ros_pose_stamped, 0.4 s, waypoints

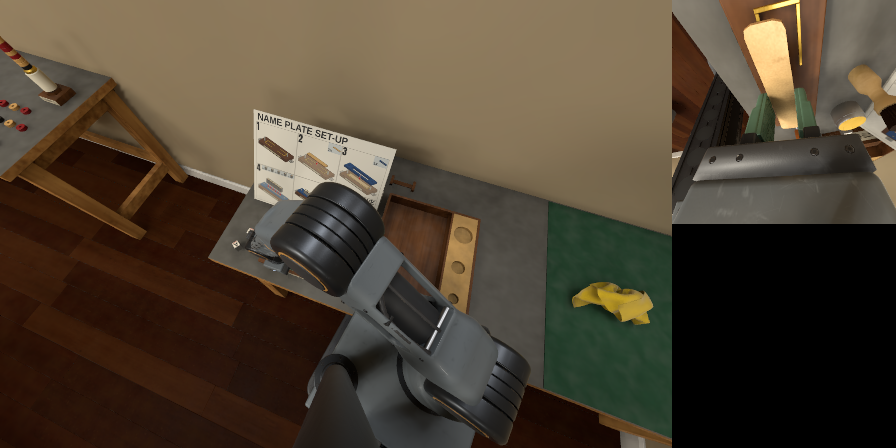R 117 428 57, 13 -10 -99, 97 20 11, 27. Base. Head 31 65. Camera -8 199 791, 36 22 -90, 52 -86 0
pose: {position: {x: 0.1170, y: 0.4281, z: 0.0568}, orientation: {x: 0.633, y: 0.770, z: 0.002, w: 0.083}}
gripper: {position: 0.0274}
base: {forward: 0.0000, left: 0.0000, turn_left: 0.000}
head: {pan: 0.545, tilt: 1.131}

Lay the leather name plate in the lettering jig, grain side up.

pose: {position: {x: 0.1159, y: 0.4296, z: 0.0431}, orientation: {x: 0.633, y: 0.770, z: 0.003, w: 0.081}}
gripper: {position: 0.0214}
base: {forward: 0.0001, left: 0.0000, turn_left: 0.000}
